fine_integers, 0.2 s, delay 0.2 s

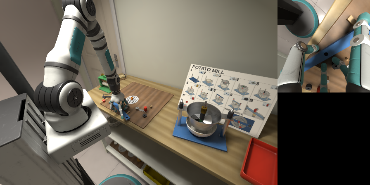R 349 243 1034, 0 0 -100, 100 -2 0, 52, tips 0 -34 147, 110 -35 132, 20 27 147, -20 28 147, -112 -36 130. Base. Camera 96 -456 1650, 44 70 -56, 81 -58 -10
34851,24287,103366,-22452,-21932,22,5199,0,-3425,14661,11034,-3549,13157,1995,2728,14655,-1966,2766,14667,-11207,-3628,12997,0,0,0

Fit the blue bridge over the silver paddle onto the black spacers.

34918,24255,102616,-22454,-21931,15,5003,0,-3225,14661,11234,-3649,12857,1895,2628,14655,-1866,2566,14667,-11355,-3667,12930,1,-1,0
